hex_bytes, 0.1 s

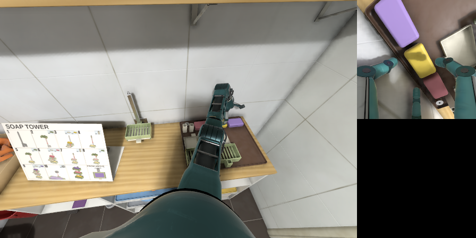R 264 602 549, -1 100 0, -80 -1 -60, 92, tips 0 -55 152, 47 27 152, -47 27 152. Base. Head 10 49. Camera 1476, 0 75 66, 100 0 0

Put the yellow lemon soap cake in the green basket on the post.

8078018198008008005EE800800800800800800800800800800800800800800
